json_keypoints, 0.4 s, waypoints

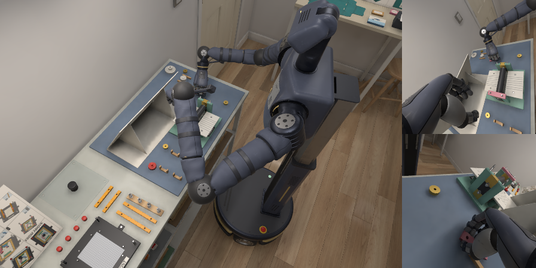R 458 -276 24, 0 0 -100, -15 99 0, 18, tips 16 31 124, 21 64 126, 4 63 125, -12 60 122, -28 59 110. L 461 121 342, 0 0 -100, -50 87 0, 34, tips 15 -23 125, 21 -72 125, 4 -71 126, -12 -72 122, -27 -74 109. Base. Camera 234 812 1194, 12 -56 -82, -97 -25 4
{"right": {"points": [458.3, -276.6, 143.9, 461.3, -294.6, 23.8, 455.6, -257.6, 24.0], "thumb": [16.0, 30.9, 124.0], "index": [21.3, 64.0, 125.8], "middle": [4.3, 62.8, 124.9], "ring": [-12.3, 60.2, 121.9], "little": [-27.6, 59.1, 109.6]}, "left": {"points": [460.5, 121.0, 461.9, 447.2, 144.1, 341.9, 473.8, 97.7, 341.9], "thumb": [15.3, -23.0, 124.9], "index": [21.3, -71.6, 125.3], "middle": [3.8, -71.3, 125.6], "ring": [-12.3, -72.1, 121.8], "little": [-27.3, -74.0, 109.5]}, "base": [0.0, 0.0, 0.000]}

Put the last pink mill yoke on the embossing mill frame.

{"right": {"points": [441.1, -249.3, 193.9, 443.0, -260.9, 73.9, 439.5, -238.2, 73.9], "thumb": [15.5, 42.6, 120.1], "index": [20.9, 54.9, 123.2], "middle": [4.4, 59.9, 123.8], "ring": [-12.9, 58.3, 121.8], "little": [-27.4, 59.8, 109.6]}, "left": {"points": [461.2, 120.0, 461.9, 447.7, 143.4, 341.9, 474.6, 96.5, 341.9], "thumb": [15.4, -23.2, 124.9], "middle": [3.8, -72.0, 125.6], "ring": [-12.3, -72.0, 121.8], "little": [-27.3, -73.8, 109.5]}, "base": [0.0, 0.0, -0.001]}
